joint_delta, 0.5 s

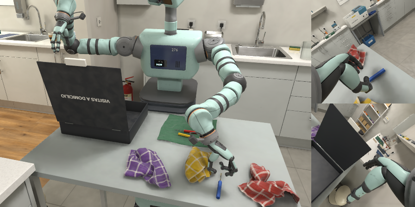R joints 15 85 46 115 -142 138 153, 348 -439 367, 0 0 -100, 100 0 0, 81, tips 13 -10 103, 18 89 104, 3 90 105. L joints 74 34 -62 55 71 -110 159, 671 271 53, 26 -3 -97, -12 -99 0, 15, tips 14 -20 90, 14 -58 91, 5 -37 62. Torso joints 249. Base. Camera 1305 180 598, -88 -18 -43, -20 98 1

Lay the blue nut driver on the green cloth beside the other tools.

L479469486447457562482501t500499500i500500500m500500500
